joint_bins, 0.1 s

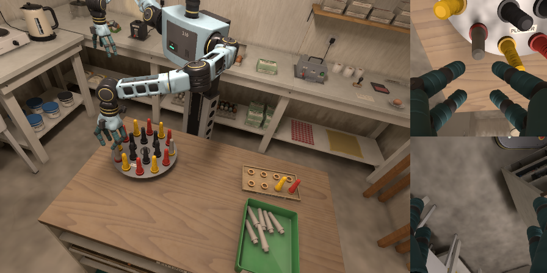R joints 28 120 -24 135 114 -76 -61, 310 -359 267, 0 0 -100, 0 100 0, 112, tips 19 -66 131, 19 66 131, -19 66 131, -19 -66 131. L joints 92 20 -103 62 -91 75 152, 619 137 163, 17 6 -98, -32 95 0, 27, tips 19 21 131, 19 -22 131, -19 -21 131, -19 21 131. Torso joints 797. Base. Camera 892 738 829, -60 -39 -70, -64 76 13

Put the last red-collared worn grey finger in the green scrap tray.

128 128 128 128 128 128 128 255 128 128 128 128 128 128 128 128 128 128 128 128 125 127 127 126 127 125 128 62 128 128 128 128 128 128 128 128 128 128 128 128 128 128 128 128
